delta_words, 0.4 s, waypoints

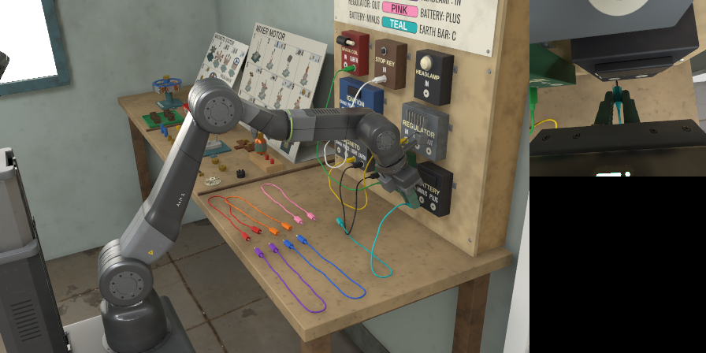R 322 641 1192, 42 88 20, 41 1 -91, 13. Base. Camera 1541, -3 42 91, 100 6 0

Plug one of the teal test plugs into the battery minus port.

R right 2 down 3 away 2 tipaway 0 close 13 B500500500
